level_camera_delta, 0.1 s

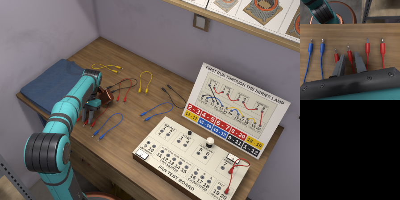R -329 1137 866, -19 87 -46, -93 0 38, 27. Camera 1153, 0 75 66, 100 1 0

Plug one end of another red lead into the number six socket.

R500500500500500500473
